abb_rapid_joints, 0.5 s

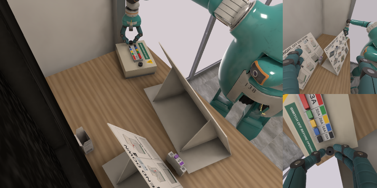R joints -50 58 59 109 83 -93 34, 97 -637 86, 1 1 -100, 58 -81 0, 19, tips 0 -19 145, 12 16 146, -12 19 147. L joints 69 49 -4 93 -60 92 -123, 452 117 413, -9 -91 -40, -100 10 0, 126, tips 0 75 145, 12 -74 147, -12 -74 147. Torso joints 469. Base. Camera 818 -150 739, -55 -30 -78, -55 83 7
T_ROB_R: MoveAbsJ [-50.0,58.0,59.4,108.7,82.7,-92.5,34.1], vmax, fine, tool0;
T_ROB_R: g_MoveTo 19.4;
T_ROB_R: Set_thumb [0.0,-18.8,145.0];
T_ROB_R: Set_index [11.5,16.1,146.0];
T_ROB_R: Set_middle [-11.5,19.2,147.0];
T_ROB_L: MoveAbsJ [69.2,49.0,-4.0,93.0,-60.2,91.6,-123.1], vmax, fine, tool0;
T_ROB_L: g_MoveTo 126.1;
T_ROB_L: Set_thumb [0.0,75.1,145.4];
T_ROB_L: Set_index [11.5,-74.1,146.5];
T_ROB_L: Set_middle [-11.5,-74.1,146.5];
Set_torso [469.1];
Set_base [0.0,0.0,0.0];

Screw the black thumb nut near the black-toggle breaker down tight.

T_ROB_R: MoveAbsJ [-47.7,56.4,58.4,108.9,80.5,-93.5,9.3], vmax, fine, tool0;
T_ROB_R: g_MoveTo 11.5;
T_ROB_R: Set_thumb [0.0,-17.7,145.5];
T_ROB_R: Set_index [11.5,9.9,146.3];
T_ROB_R: Set_middle [-11.5,12.1,147.0];
T_ROB_L: MoveAbsJ [69.3,49.0,-4.0,93.1,-60.2,91.6,-123.1], vmax, fine, tool0;
Set_base [0.0,-0.1,0.0];
